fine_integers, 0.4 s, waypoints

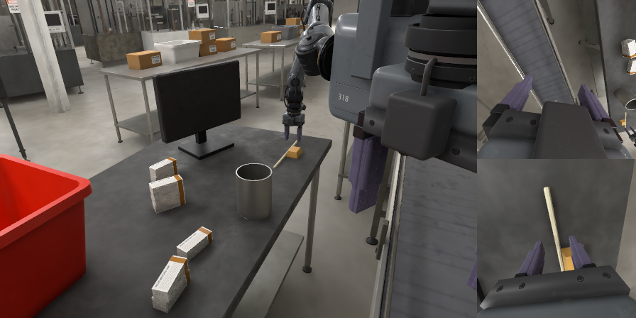R -169 -583 53, -1 0 -100, -53 85 0, 50. L 531 408 490, 0 0 -100, 0 -100 0, 94. Camera 753 513 658, -44 -78 -45, -86 50 -3
-16911,-58257,5303,8689,-30120,31,4952,53063,40800,48984,-31408,-16,-21,9400

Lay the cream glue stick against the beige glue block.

-16788,-58281,11648,8700,-30142,11,4952,53096,40755,49004,-31413,-38,-30,9400
